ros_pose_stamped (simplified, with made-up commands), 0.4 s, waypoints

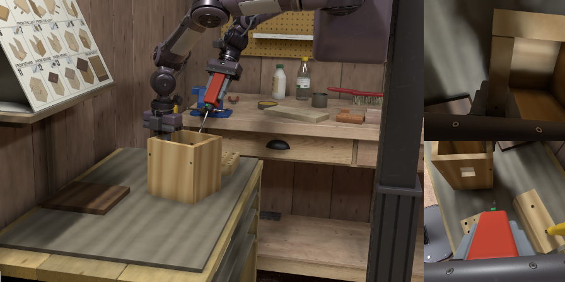R 469 -231 254, 21 52 -83, 96 -28 6, 42. L 554 35 123, 0 0 -100, -96 30 0, 16. Base. Camera 19 1569 595, 24 -94 -26, -97 -25 2
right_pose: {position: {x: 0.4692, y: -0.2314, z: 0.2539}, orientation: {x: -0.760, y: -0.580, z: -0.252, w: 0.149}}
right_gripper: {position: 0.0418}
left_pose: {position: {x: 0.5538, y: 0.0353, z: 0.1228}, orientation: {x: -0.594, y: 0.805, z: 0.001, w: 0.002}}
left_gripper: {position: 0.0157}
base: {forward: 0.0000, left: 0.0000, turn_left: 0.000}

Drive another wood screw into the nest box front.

right_pose: {position: {x: 0.4687, y: -0.2494, z: 0.2122}, orientation: {x: -0.683, y: -0.531, z: -0.415, w: 0.281}}
right_gripper: {position: 0.0318}
left_pose: {position: {x: 0.5535, y: 0.0351, z: 0.1230}, orientation: {x: -0.594, y: 0.805, z: 0.002, w: 0.001}}
left_gripper: {position: 0.0000}
base: {forward: 0.0001, left: 0.0000, turn_left: 0.000}
